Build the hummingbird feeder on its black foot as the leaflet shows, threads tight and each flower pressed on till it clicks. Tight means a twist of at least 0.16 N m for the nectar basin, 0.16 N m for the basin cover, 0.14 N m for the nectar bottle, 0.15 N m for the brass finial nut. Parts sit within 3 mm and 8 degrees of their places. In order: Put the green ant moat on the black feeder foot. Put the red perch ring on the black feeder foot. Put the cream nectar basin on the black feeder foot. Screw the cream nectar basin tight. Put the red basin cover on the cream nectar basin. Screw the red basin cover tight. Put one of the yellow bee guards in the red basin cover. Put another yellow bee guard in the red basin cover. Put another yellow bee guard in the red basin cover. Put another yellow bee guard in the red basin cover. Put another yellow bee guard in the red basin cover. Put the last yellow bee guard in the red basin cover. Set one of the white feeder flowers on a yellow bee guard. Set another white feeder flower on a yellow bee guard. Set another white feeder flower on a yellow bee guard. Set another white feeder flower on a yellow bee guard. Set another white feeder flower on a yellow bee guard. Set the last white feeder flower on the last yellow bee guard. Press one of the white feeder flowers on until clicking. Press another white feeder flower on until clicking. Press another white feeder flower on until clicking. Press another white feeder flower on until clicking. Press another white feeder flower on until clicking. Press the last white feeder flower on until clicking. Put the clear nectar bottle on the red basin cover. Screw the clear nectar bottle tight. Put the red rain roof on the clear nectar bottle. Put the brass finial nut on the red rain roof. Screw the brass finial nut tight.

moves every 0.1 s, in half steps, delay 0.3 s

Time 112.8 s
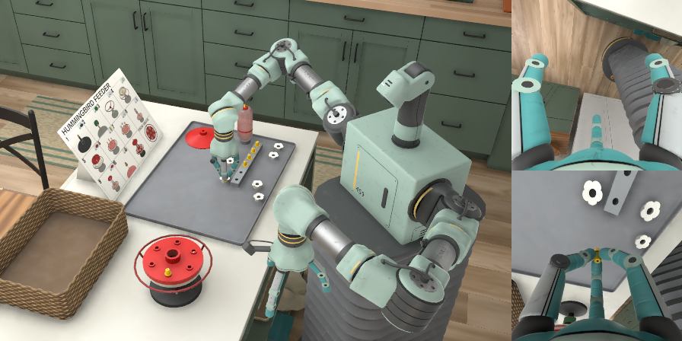C539 R476812634500600500586500449007t500490647i510506647m489506646e524729679 L521758472500600500453500588142t500582647i571459647m429459647e572710425

R440458354
R440458352
R440456352
R440456354e403508363
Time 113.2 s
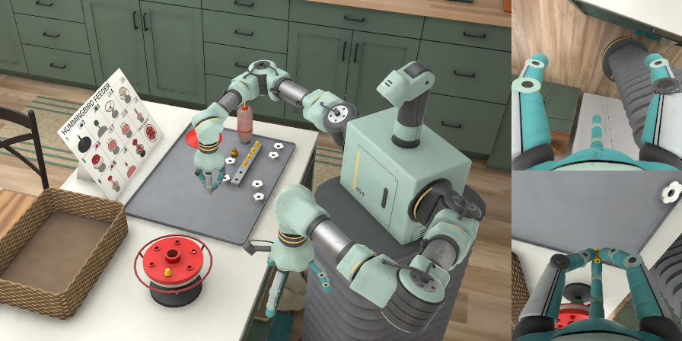C539 R465805610500600499586500449007t500490647i510506647m489506646e506742668 L521757472500600500453500588142t500582647i571459647m429459647e572710425

R440456354e411490356
R440456354e423484353
R442456353501500502500
R443458355
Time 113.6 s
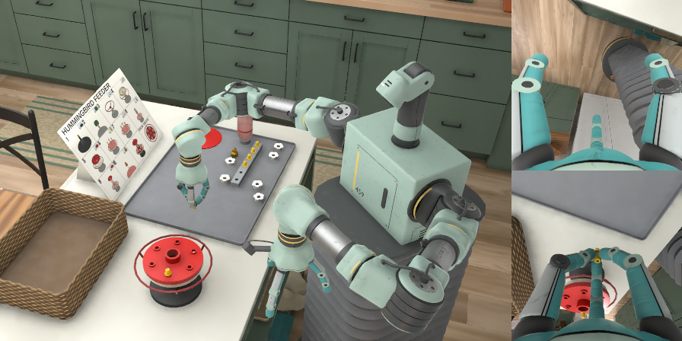C539 R455799585501600499586499449007t500490647i510506647m489506646e488748647 L521758472500600500453500588142t500582647i571459647m429459647e572710425

R440460354m507495495
R440462354
R445482365t500507497i490494495m509494495
R454516385t500508496i489493494m510494494
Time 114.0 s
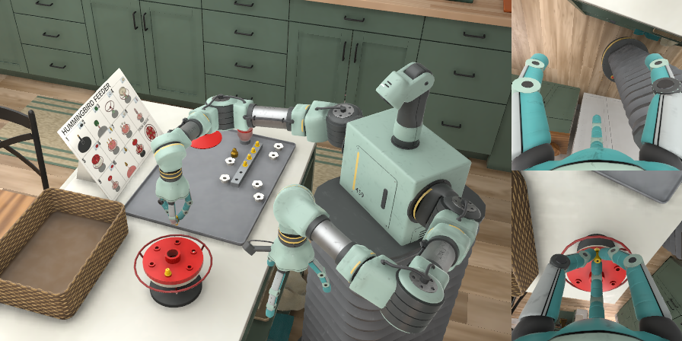C539 R444792561501600500586499449007t500490647i510506647m489506646e477745623 L521757472500600500453500588142t500582647i571459647m429459647e572710425

R468546418
R483556453t500509495
R493546481
Rt500506497i493495496m507496496
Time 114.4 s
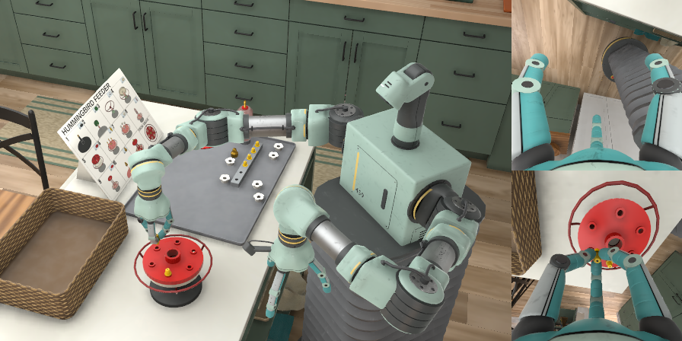C539 R435789539501600500586499449007t500490647i510506647m489506646e472740598 L521758472500600500453500588142t500582647i571459647m429459647e572710425

R503510501
hold
hold
hold
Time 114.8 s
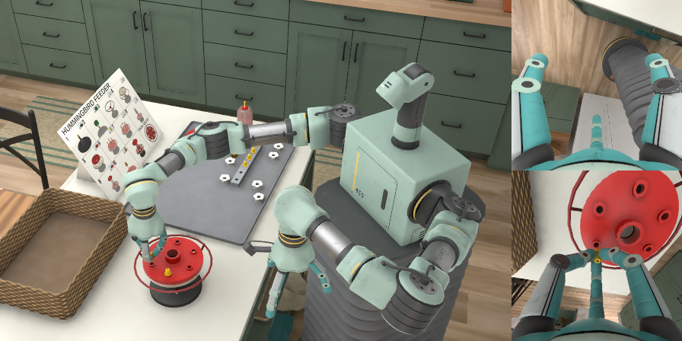C539 R432797532500600500586500449007t500490646i510506647m489506646e473744590 L521758472500600500453500588142t500582647i571459647m429459647e572710425

hold
hold
R503496503
R504496505
hold
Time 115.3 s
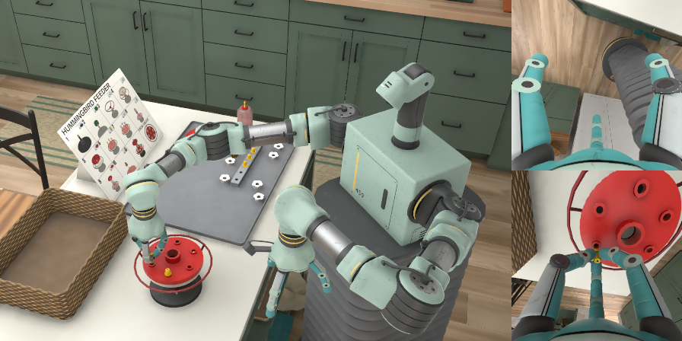C539 R432797532500600500586500449007t500490647i510506647m489506646e473745590 L521757472500600500453500588142t500582647i571459647m429459647e572710425

hold
R503498501
hold
hold
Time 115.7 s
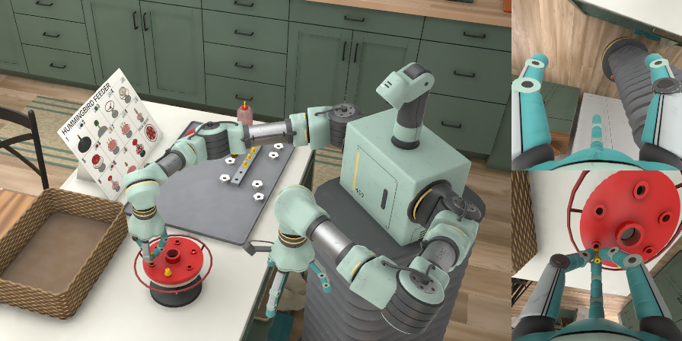C539 R432797533500600500586500449007t500490647i510506647m489506646e473745591 L521757472500600500453500588142t500582647i571459647m429459647e572710425

R503502501504500499500
R501506502505500496500
R498512501505500496500
R498516501505500496500
R501520502
R503520501
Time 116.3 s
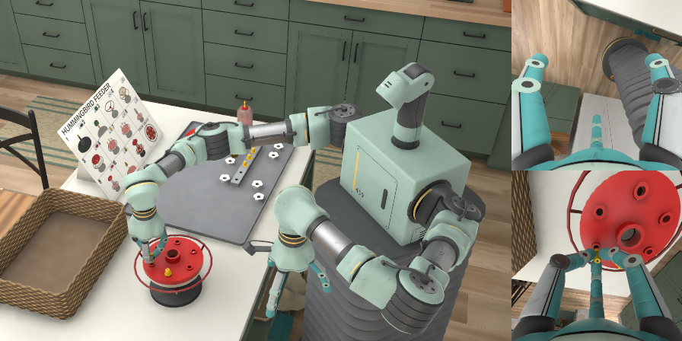C539 R432798533501600501586500449007t500490647i510506647m489506646e473745590 L521757472500600500453500588142t500582647i571459647m429459647e572710425

R503518503
R503516501i493494495m508497496
hold
hold
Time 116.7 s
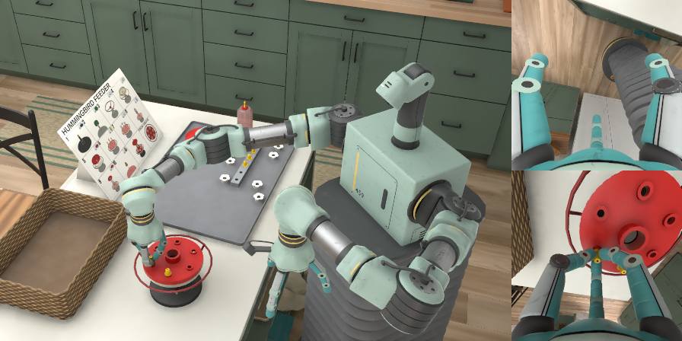C539 R432801533503600503586499449007t500490647i510506647m489506646e473746587 L521758472500600500453500588142t500582647i571459647m429459647e572710425

R503500501
hold
hold
Rt500503499i496497498m503498498
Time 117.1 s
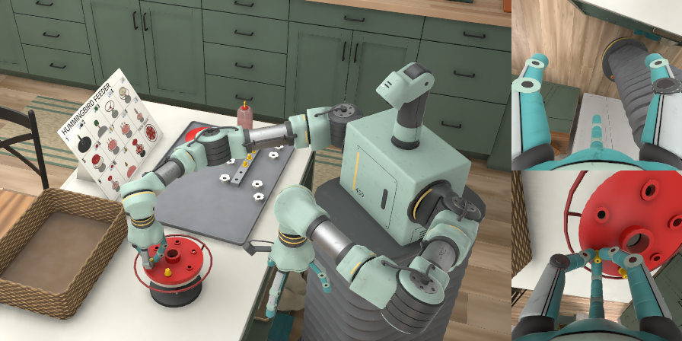C539 R431804533502600503586500449007t500490646i511506646m489506646e474747587 L521757472500600500453500588142t500582647i571459647m429459647e572710425

R503498501t500499500i499500500m500500501
R503496501t500498500i501501500m499501500
R503492501t500497500i502501500m498501500
R503480503t500496500i503502500m497502500
R506462506t500492500i507504500m493504500
R514440527i506503500
R526428554t500495500i504502500m497502501
R542444593498498501500
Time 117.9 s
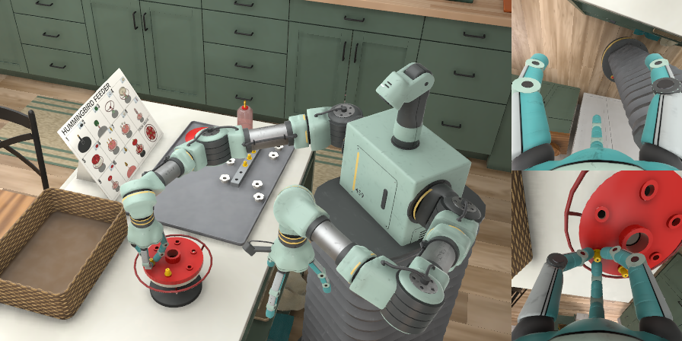C539 R431802533503600503586500449014t500486647i513508647m487508646e474747587 L521758472500600500453500588142t500582647i571459647m429459647e572710425

R556474624t500499500e507508642
R563504645498496501500
R565520651500496500500
R565528651499494498500
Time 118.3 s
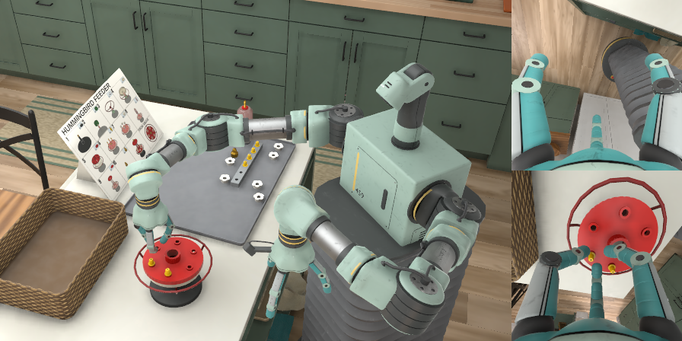C539 R436793542502600503586500450025t500480647i518510647m482511647e473742597 L521758471500600500453500588142t500582647i571459647m429459647e572710425

R567530648m499500500
R567530648499496498500
R568530647500496500500
R567530650500496500500
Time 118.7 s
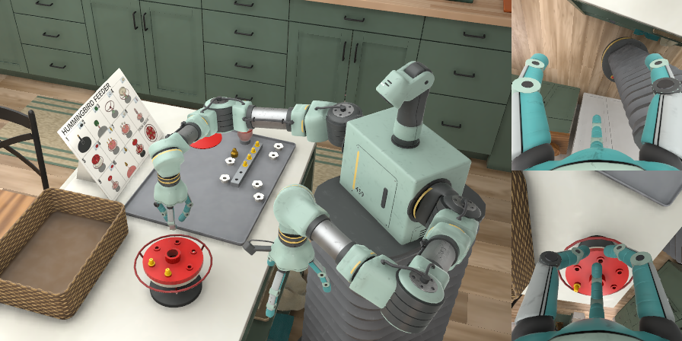C539 R446796567501600502588500452025t500479647i518510647m482510647e477746624 L521757472500600500453500588142t500582647i571459647m429459647e572710425

R567528648500496500500
R567528648500496500500
R567528648500494500500
R568530647
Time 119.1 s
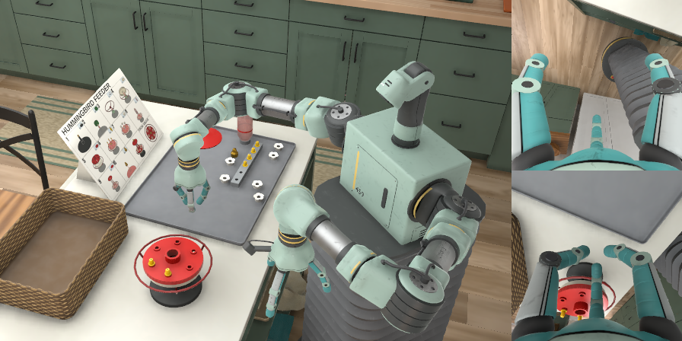C539 R457802591501600502589500454026t500479647i518510647m482511647e489747648 L521757472500600500453500588142t500582647i571459647m429459647e572710425

R567528648498496501500
R568528646498496501500
R566528646498496501500e612426563
R566528646500496500500
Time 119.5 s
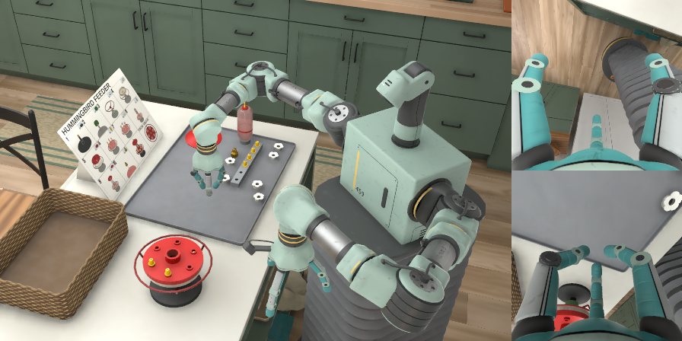C539 R467807616501600502590500456026t500479647i518510647m481511647e507741668 L521757472500600500453500588142t500582647i571459647m429459647e572710425

R567528648500496500500
R567528648500496500500
R567528648499496503500
R564528641499496503500e574466516
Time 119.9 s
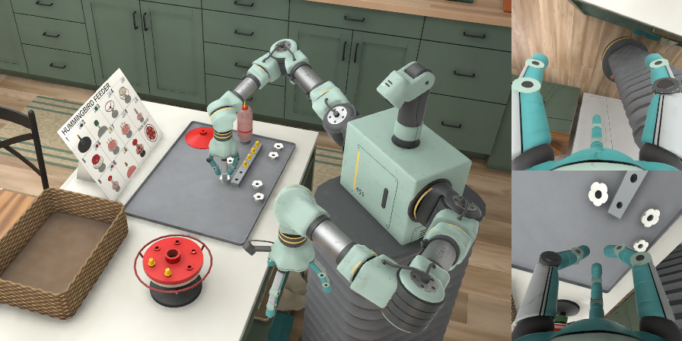C539 R478812640501600501591500459026t500479647i518510647m481511647e526728680 L521758472500600500453500588142t500582647i571459647m429459647e572710425

R558528630501496502500
R544528597
R528526560500498500500
R515518529
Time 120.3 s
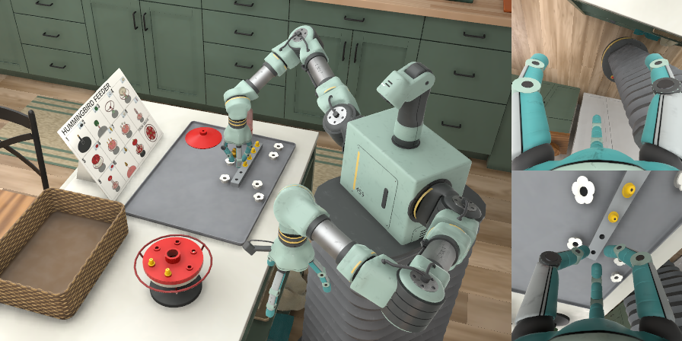C539 R488818664500600500592500461026t500479647i518510647m481511647e541719684 L521757472500600500453500588142t500582647i571459647m429459647e572710425

R508508510
hold
hold
hold
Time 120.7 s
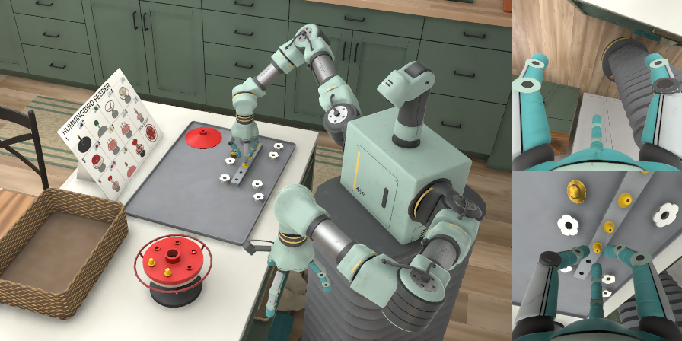C539 R492822674500600500592500462026t500479647i518510647m481511647e546718685 L521757472500600500453500588142t500582647i571459647m429459647e572710425

hold
hold
R501498497
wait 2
R501496497
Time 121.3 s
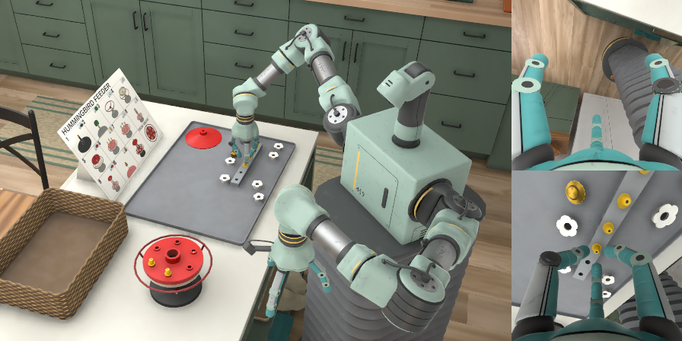C539 R493822674500600500592500462026t500479647i518510647m481511647e546718685 L521757472500600500453500588142t500582647i571459647m429459647e572710425

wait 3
R504502499
R504510499
R504522499
R504530499
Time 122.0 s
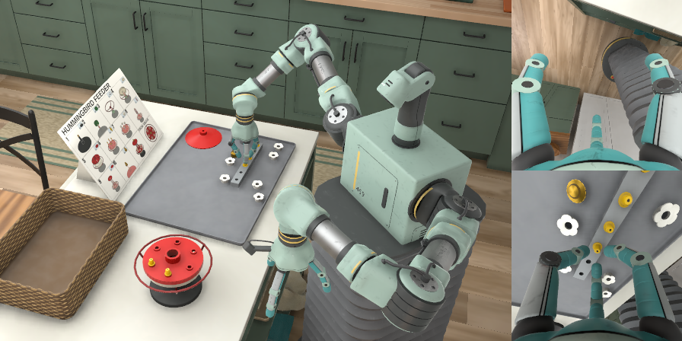C539 R492822674500600500592500462026t500479647i518510647m481511647e546718685 L521757472500600500453500588142t500582647i571459647m429459647e572710425

R502530499
R504522499
R502512499
hold
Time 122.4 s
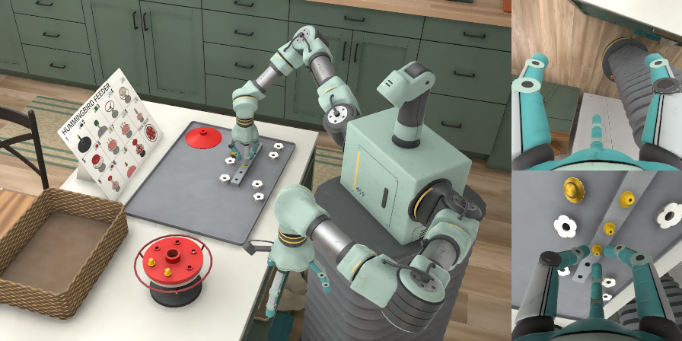C539 R493826674500600500592500462026t500479647i518510647m481511647e544719685 L521757472500600500453500588142t500582647i571459647m429459647e572710425

hold
hold
Rt500504500i496498500m504498500
Rt500505500i495497500m505497500
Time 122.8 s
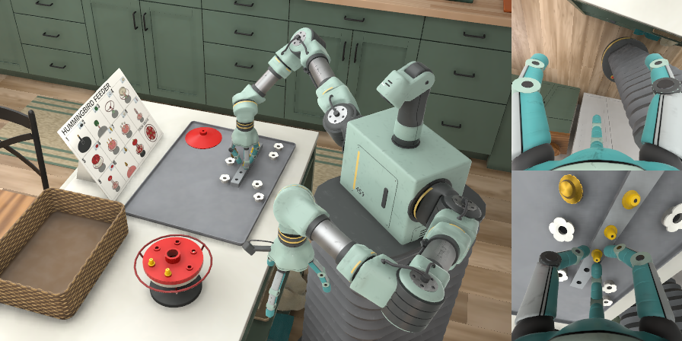C539 R493829674500600500592500462026t500479647i518510647m481511647e543721685 L521757472500600500453500588142t500582647i571459647m429459647e572710425

Rt500505500m505497500
Rt500505500i495497500m505497500
Rt500505500i495497500m505497500
Rt500505500i495497500m505497500
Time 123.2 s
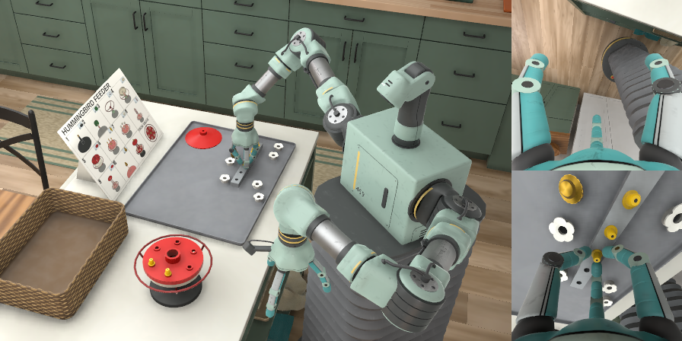C539 R493829674500600500592500462019t500483647i515509647m485509647e543721685 L521757472500600500453500588142t500582647i571459647m429459647e572710425

Rt500505500i495497500m505497500
Rt500502499i496498498m504498498
Rt500505497i492496495m508496495
Rt500508495i488493492m512493492
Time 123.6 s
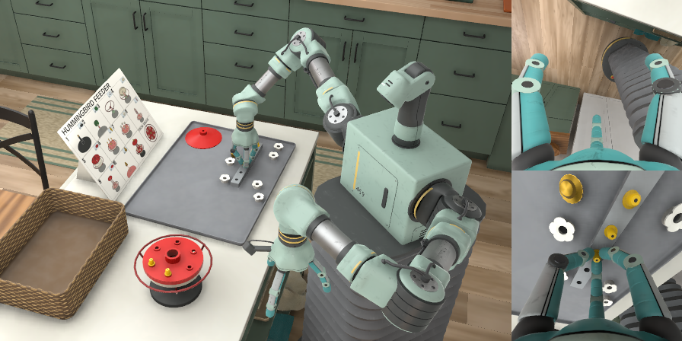C539 R493829674500600500592500462009t500488647i511506648m489506648e543721685 L521757472500600500453500588142t500582647i571459647m429459647e572710425

R502496499t500509495
R502482499
R502466495
R499448479
R492436456
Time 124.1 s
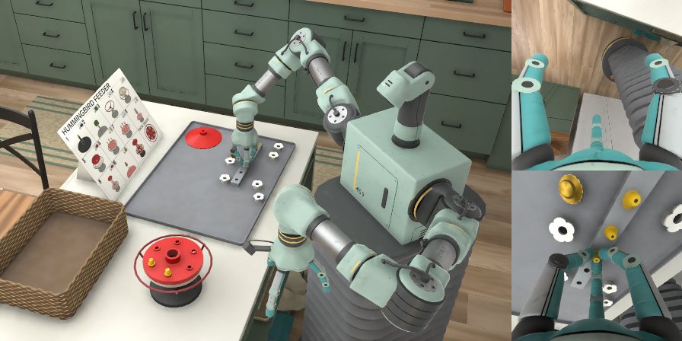C539 R493829674500600500592500462007t500488647i510506647m490506647e543721685 L521757472500600500453500588142t500582647i571459647m429459647e572710425

R481436413e492494496
R473442380e470510494
R468450354
R465456345
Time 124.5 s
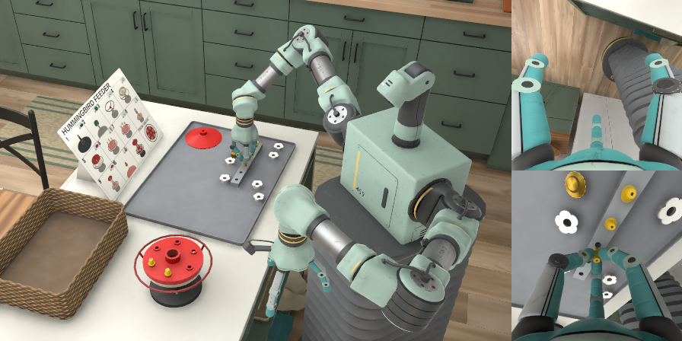C539 R492822671500600500592500462007t500489646i510505647m490506647e545718685 L521757472500600500453500588142t500582647i571459647m429459647e572710425

R464458343
R463460341
R465458340
R465458340
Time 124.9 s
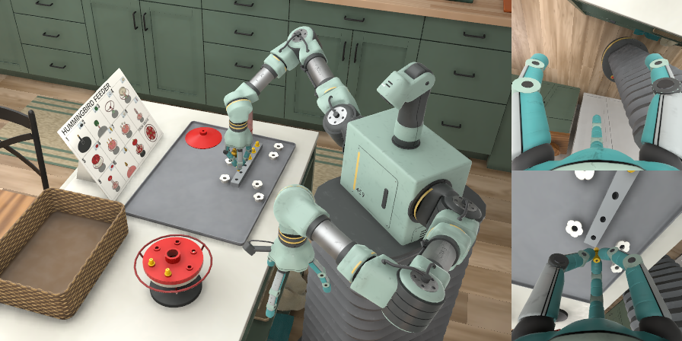C539 R487814650500600500592500462007t500489646i510505647m490506647e539720684 L521757472500600500453500588142t500582647i571459647m429459647e572710425

R465458340
R465458340
R465458340e371582396
R466458342e372562376
